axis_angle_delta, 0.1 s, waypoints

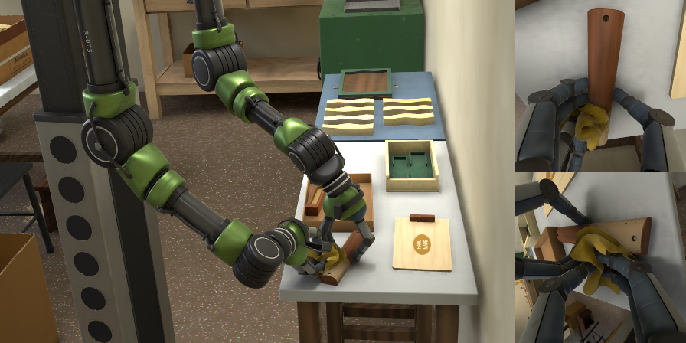R 399 -56 24, 26 66 -70, -3 -72 -69, 0, tips 0 -12 145, 12 2 145, -12 3 146. L 443 -7 16, -1 0 -100, 99 -17 -1, 29, tips 0 24 144, 12 -22 146, -12 -21 146. Base. Camera 742 -1304 826, -32 85 -42, 95 31 -7

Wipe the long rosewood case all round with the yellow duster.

right position: -0.3 -2.3 0.0; rotation: 0.87 -0.45 -0.22 0.1; thumb: 0.0 2.9 -1.7; index: 0.0 -2.0 -1.1; middle: 0.0 -2.1 -1.1
left position: -0.1 0.2 -0.4; rotation: 0.21 0.59 0.78 0.2; gripper: 1.4; thumb: 0.0 -2.7 -1.2; index: 0.0 2.2 -0.8; middle: 0.0 2.2 -0.9
base: 0.0 0.0 0.0
